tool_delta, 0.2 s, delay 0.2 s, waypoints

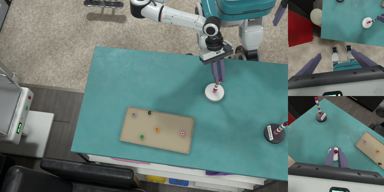R 245 1243 587, 19 86 -47, -93 0 -38, 16. L 529 1085 771, 0 100 0, -99 0 -14, 128. Base. Camera 2194, -6 92 39, 100 6 0

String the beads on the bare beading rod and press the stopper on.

R500500500500499500511 L500500500 B500500500
